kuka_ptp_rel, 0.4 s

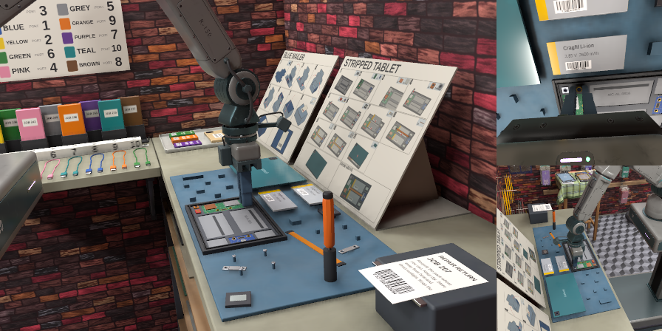R joints -20 51 -2 100 3 29 13, 556 169 23, 0 0 -100, 5 -100 0, 10. Torso joints 571. Base. Camera 406 -747 359, 17 95 -28, 98 -19 -8

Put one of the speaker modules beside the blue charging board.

PTP_REL {A1 -0.06, A2 -0.84, A3 -0.05, A4 0.23, A5 -0.02, A6 0.61, A7 0.05}
GRIP(24.8)
